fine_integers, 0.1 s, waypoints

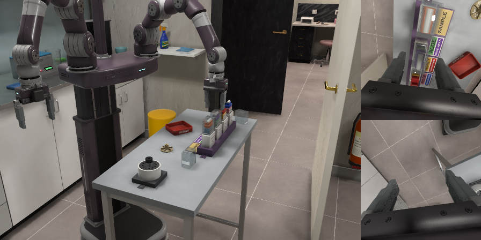R 245 -496 261, 0 0 -100, 0 100 0, 94. L 502 175 192, 0 -1 -100, -96 -29 0, 59. Base. Camera 1335 -962 696, -62 68 -38, 74 67 -1
24524,-49577,26060,1,-31395,-16,9400,50193,17472,19229,25219,-18665,119,5933,0,0,0

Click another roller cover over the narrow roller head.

24538,-49611,26092,3,-31405,-15,9400,51463,10052,20842,25269,-18612,-73,5933,-4,-10,-2
